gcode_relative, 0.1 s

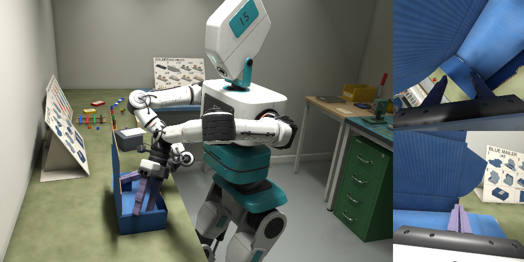R 459 -139 878, 89 -31 -33, -32 -95 2, 2. L 474 107 893, 40 27 -88, -74 -48 -48, 70. Base. Camera 820 1014 1564, -47 -80 -36, -87 48 6

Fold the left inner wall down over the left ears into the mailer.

T1 G91 G1 X0.0 Y0.0 Z0.0 A0.0 B0.0 C0.0 S0.0
T2 G91 G1 X1.9 Y-0.3 Z0.1 A0.8 B-0.7 C-2.4 S69.6
